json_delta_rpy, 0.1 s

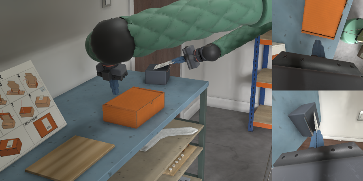R 852 -233 115, 92 20 -33, 30 16 94, 0. L 706 348 155, 8 -25 -96, -98 -21 -3, 0. Base. Camera -385 1430 724, 63 -69 -35, -75 -67 -2

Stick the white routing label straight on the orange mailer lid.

{"right": {"position": {"x": -8.8, "y": 5.2, "z": 13.5}}, "left": {"position": {"x": -1.0, "y": -0.1, "z": 1.2}}}
